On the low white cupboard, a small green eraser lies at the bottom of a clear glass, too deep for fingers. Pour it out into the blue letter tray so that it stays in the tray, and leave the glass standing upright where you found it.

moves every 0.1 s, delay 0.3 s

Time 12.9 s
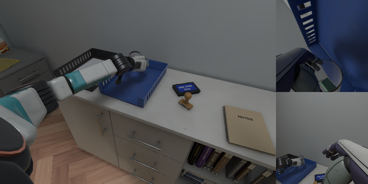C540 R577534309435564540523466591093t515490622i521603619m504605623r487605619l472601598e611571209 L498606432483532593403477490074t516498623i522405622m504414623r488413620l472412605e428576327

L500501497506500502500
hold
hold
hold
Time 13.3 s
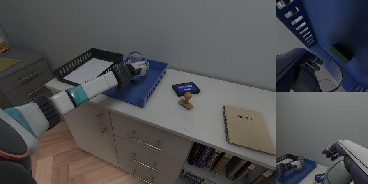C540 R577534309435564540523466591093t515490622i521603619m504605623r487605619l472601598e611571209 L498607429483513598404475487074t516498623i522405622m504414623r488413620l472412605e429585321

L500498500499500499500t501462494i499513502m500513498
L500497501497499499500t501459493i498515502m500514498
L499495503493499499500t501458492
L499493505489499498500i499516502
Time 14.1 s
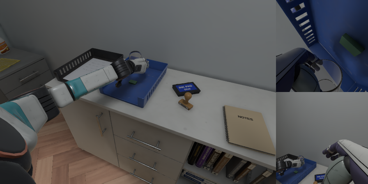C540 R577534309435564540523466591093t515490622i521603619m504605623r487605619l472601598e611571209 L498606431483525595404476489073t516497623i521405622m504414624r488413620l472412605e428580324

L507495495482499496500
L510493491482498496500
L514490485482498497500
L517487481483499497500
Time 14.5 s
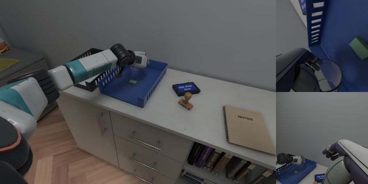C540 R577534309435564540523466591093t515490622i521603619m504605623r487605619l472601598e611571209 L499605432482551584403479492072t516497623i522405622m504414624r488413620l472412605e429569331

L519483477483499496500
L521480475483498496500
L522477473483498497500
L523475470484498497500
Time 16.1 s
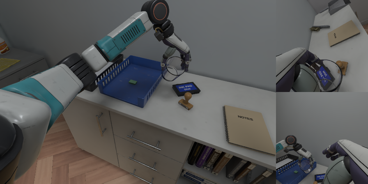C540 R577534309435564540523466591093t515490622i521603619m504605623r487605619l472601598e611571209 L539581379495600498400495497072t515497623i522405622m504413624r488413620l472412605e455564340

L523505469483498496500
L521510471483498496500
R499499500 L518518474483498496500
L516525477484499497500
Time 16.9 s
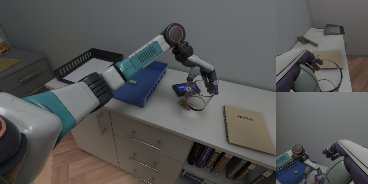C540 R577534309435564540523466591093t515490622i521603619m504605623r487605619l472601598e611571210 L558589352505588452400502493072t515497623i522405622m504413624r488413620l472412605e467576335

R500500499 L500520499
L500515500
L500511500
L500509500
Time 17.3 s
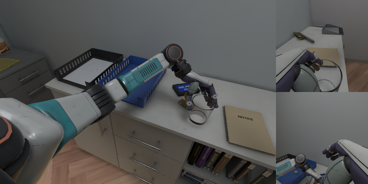C540 R577534309435564540523466591093t515490622i521603619m504605623r487605619l472601598e611571210 L561604348508581442400503492072t514497623i522405622m504413623r488413620l472412605e468583330

L499506500
L499503499
hold
hold
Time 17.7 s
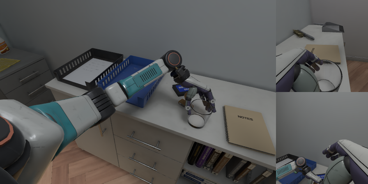C540 R577534309435564540523466591093t515490622i521603619m504605623r487605619l472601598e611571210 L561609348508581442400503491072t514497623i522405622m504413623r488413620l472412605e468585329

hold
L500501500t501479498i499507501m500508499
Lt499500500i500501500m499500500
Lt500501500i500499500m500499500r500499500l500499500
hold
Lt499500500i500499500m500499500r500498500l500498499
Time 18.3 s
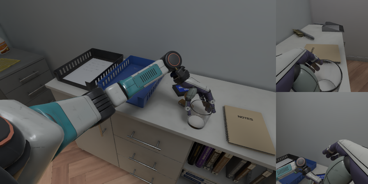C540 R577534309435564540523466591093t515490622i521603619m504605623r487605619l472601598e611571210 L561610348508581442400503491072t515497623i522405622m504413624r488413620l472412605e468585329

Lt499500500m500498500r500498500
Lt499503500i500497499m500495500r500494500l500495498
Lt499508499i500495498m500489499r500489500l500492497
Lt500510499i500494498m500486500r500486500l500492496
Lm500488500l500492496
Lt500503500i499499500
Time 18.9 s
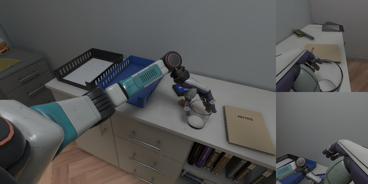C540 R577534309435564540523466591093t515490622i521603619m504605623r487605619l472601598e611571210 L561610348508581442400503491079t515501623i522402621m504411623r488411620l472410604e468586329

Lr500497500
L500497501
L500494503
L500486507e502490507
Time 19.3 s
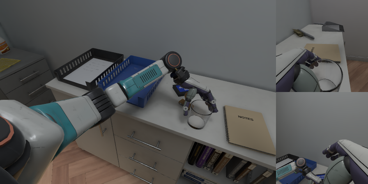C540 R577534309435564540523466591093t515490622i521603619m504605623r487605619l472601598e611571210 L561610348508581442400503491093t515510622i522396619m504396623r488396620l472401600e468586329

L499475512
L498464517
L498456519
R499499500 L497451520
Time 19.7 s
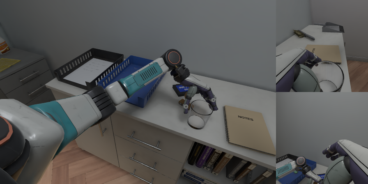C540 R577534309435564540523466591093t515490622i521603619m504605623r487605619l472601598e611571209 L561607350508581442400503492093t515510622i521397619m504395623r487394620l472399599e469584330

L497448518
L498450514
L499455510
L499465506
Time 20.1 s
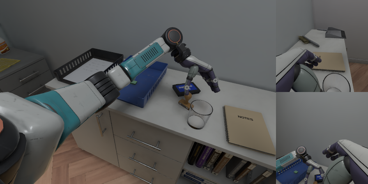C540 R577534309435564540523466591093t515490622i521603619m504605623r487605619l472601598e611571209 L560592357508581442400503492093t515510622i521397619m504395623r487394620l472399599e472574336

L499477503
L500487502
hold
hold
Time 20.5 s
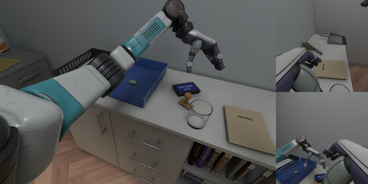C540 R577534309435564540523466591093t515490622i521603619m504605623r487605619l472601598e611571210 L559571363508581442400503491093t515510622i521397619m504395623r487394620l472399599e476563340

hold
hold
R500500500 L500500500
R499500500 L499500500
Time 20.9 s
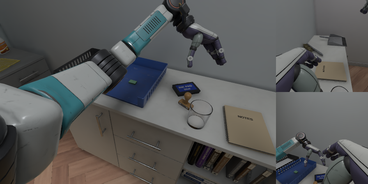C540 R577534309435564540523466591093t515490622i521603619m504605623r487605619l472601598e611571210 L559566364508581442400503491093t515510622i521397619m504395623r487394620l472399599e477561340

hold
hold
R500499500
R500499499 L500499499
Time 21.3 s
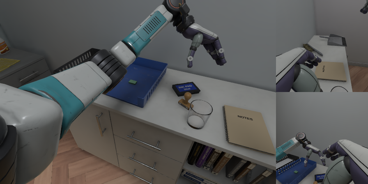C540 R577534309435564540523466591093t515490622i521603619m504605623r487605619l472601598e611571210 L559566364508581442400503491093t515510622i521397619m504395623r487394620l472399599e477561340

hold
hold
hold
hold
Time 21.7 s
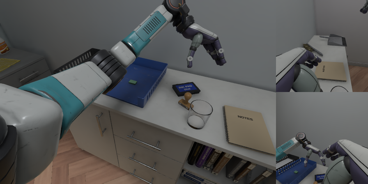C540 R577534309435564540523466591093t515490622i521603619m504605623r487605619l472601598e611571210 L559566364508581442400503491093t515510622i521397619m504395623r487394620l472399599e477561340

hold
hold
hold
hold
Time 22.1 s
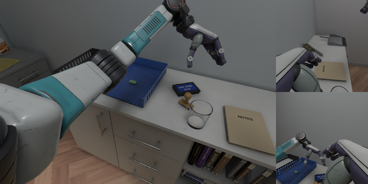C540 R577534309435564540523466591093t515490622i521603619m504605623r487605619l472601598e611571210 L559566364508581442400503491093t515510622i521397619m504395623r487394620l472399599e477561340

hold
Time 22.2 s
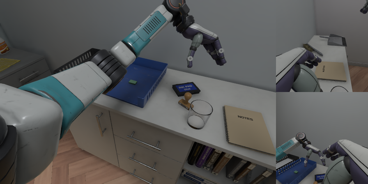C540 R577534309435564540523466591093t515490622i521603619m504605623r487605619l472601598e611571210 L559566364508581442400503491093t515510622i521397619m504395623r487394620l472399599e477561340

hold
hold
hold
hold
hold
hold
hold
R499499499 L499499499
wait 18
R499499499
L500500500
L500500500
L499499500
hold
hold
hold
hold
hold
hold
hold
hold
hold
hold
hold
hold
hold
hold
hold
hold
hold
L500499499
hold
R501500500 L501500499
R501500500 L501500499
hold
hold
L500499500
hold
R499499500 L499499500
hold
hold
hold
hold
hold
hold
hold
hold
hold
hold
hold
hold
hold
hold
R500500500 L500500500
R499500501 L499500500
hold
hold
hold
hold
R500499498
hold
hold
R500500500
hold
hold
L500499500
hold
hold
hold
hold
hold
hold
hold
hold
L501500500
hold
hold
hold
hold
hold
R498499500
hold
hold
hold
hold
hold
hold
hold
hold
hold
hold
R500499499 L500499499
R500500501 L500500501
hold
L499499500
hold
hold
hold
hold
hold
hold
hold
hold
hold
hold
hold
hold
hold
L500499498
done
